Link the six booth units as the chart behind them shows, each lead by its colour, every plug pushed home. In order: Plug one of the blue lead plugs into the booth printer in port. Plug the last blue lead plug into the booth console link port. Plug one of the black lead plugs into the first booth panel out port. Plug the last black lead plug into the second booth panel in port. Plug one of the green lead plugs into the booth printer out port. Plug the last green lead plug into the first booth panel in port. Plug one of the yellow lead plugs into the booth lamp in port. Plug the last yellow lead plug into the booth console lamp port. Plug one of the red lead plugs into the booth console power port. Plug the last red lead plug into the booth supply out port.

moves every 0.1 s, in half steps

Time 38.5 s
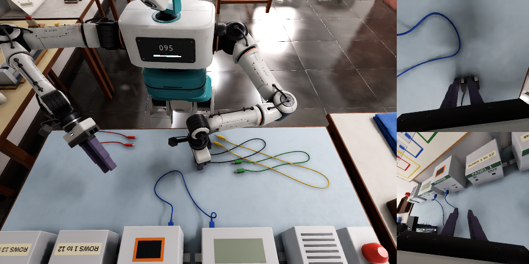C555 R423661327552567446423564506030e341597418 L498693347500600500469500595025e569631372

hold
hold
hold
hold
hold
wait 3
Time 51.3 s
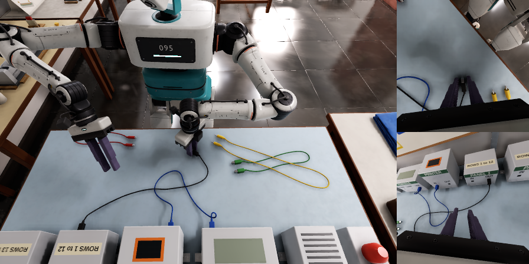C555 R425660327526581448406534506030e348590406 L491693363500600500557500582025e566627369

hold
hold
hold
hold
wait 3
L500474500
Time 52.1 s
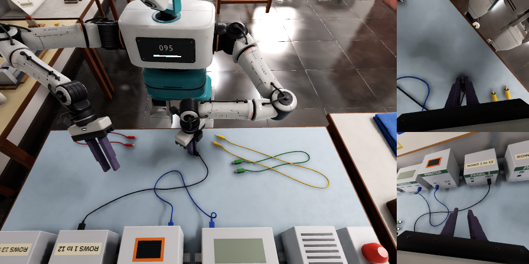C555 R425660327526581448406534506030e348590406 L491692363500600500557500582013e566627369

L497446497502496499500
L482434486510480494500
L461436472519464488500
L448456465525452488500
L440478461530444488500e414476473
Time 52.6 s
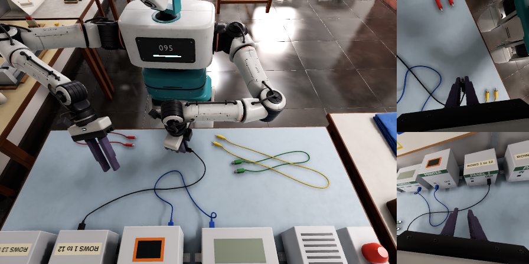C555 R425660327526581448406534506030e348590406 L482677357505598518529481594013e553620363

R502500499 L437486460531442492500e421470479
L436488456531442497500e431484488
L438488456530440501500
L438488457532440505500
L436490456531440509500
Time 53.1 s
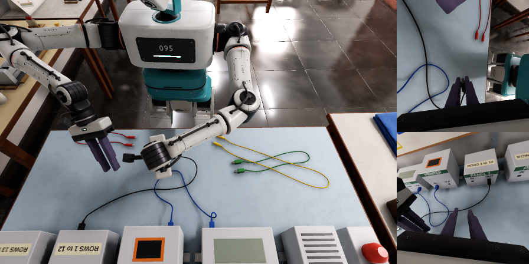C555 R425660327526581448406534506030e348590406 L464673345487587548476450584013e533617360

L435492454528440513500
L437490454527442515500
L437490454527442520500
L435490454524440523500
L437490454522440524500
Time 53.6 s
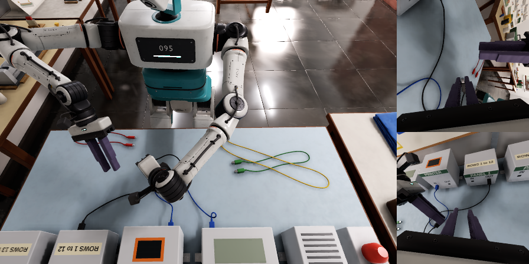C555 R425660327526581448406534506030e348590406 L446670333445567550450426545013e524623361

L436490452519440527500
L436490452516440530500
L438488451512440532500
L441486452509442533500
L452488461505452528500e542552525
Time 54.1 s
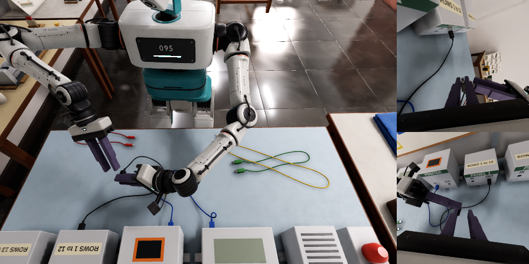C555 R425660327526581448406534506030e348590406 L428666321411541518460409508013e536639366

L468492472502464521500
L483496485500480511500
hold
hold
L502502499500500500500
R500502500
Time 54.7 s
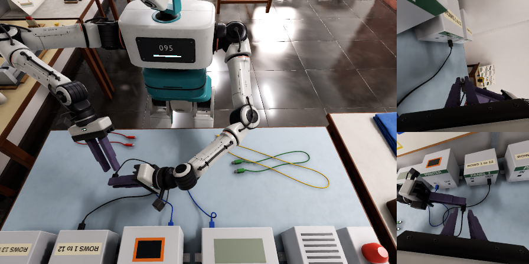C555 R425660327526581448406534506030e348590406 L425665318406535506465406503013e540643368

R503512492
R508524486497500499500
R507526484
R506524487
R505516492
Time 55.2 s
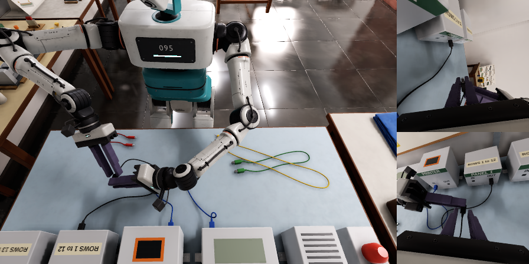C555 R427665324527581447406535506030e350592402 L425665318406535506465406503013e540643368

R502508495
R501502497
hold
hold
R500500500500498500470
hold
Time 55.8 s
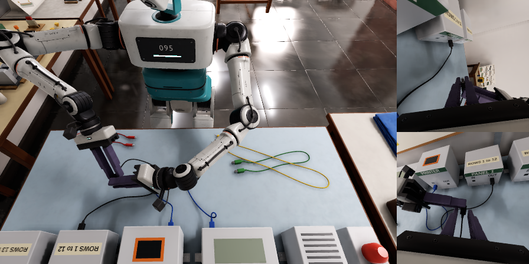C555 R427666323527581447406535505030e350593402 L425665318406535506465406503013e540643368

hold
hold
hold
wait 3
L500500500500500500517
hold
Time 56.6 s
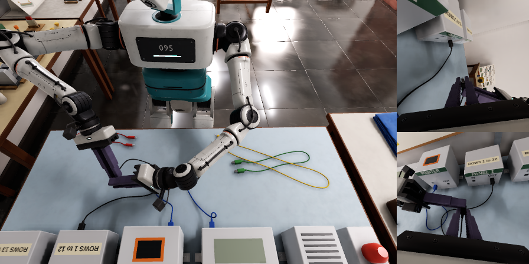C555 R427666323527581447406535505016e350593402 L425665318406535506466406503013e540644368

hold
hold
hold
hold
L513494499
L535486497
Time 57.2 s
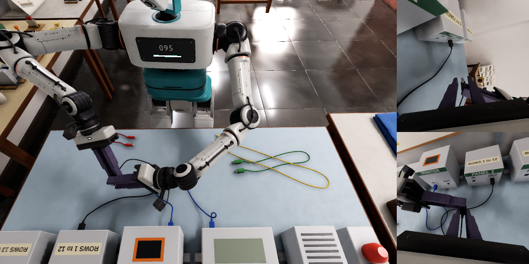C555 R427666323527581447406535505016e350593402 L426665318406535506465406503030e541643368

L565486501500508494500
L594492509499522481500
R488502496501500502500 L608500518495534470500
R464508490500500506500 L613510525489544461500
R437514482500498511500 L613514527486548458500e501430476
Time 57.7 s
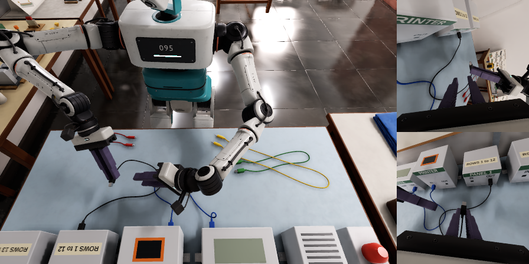C555 R424667322525581447406533505016e349593403 L451664321419554524449416517030e549634366

R413518476501498514500 L615514526483550457500e499432481
R398518471501498519500 L616516528480550459500e503442486
R393520469502496521500 L616516528476550460500
R393522469501496519500 L617516525471550464500
R392524471501498519500e495504508 L615516524467552466500
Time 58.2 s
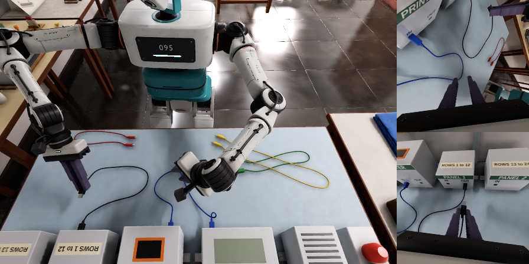C555 R396673314514585449401517502016e346595408 L483668328460584537440446559030e554620363

R391522469501498519500 L615516524466550468500
R394520466501496519500 L615516524464550473500
R412524461500498517500 L616516523462550478500e586484539
R439526449499500513500 L615516524460548481500e593480552
R466528445499500509500 L610522524466540485500
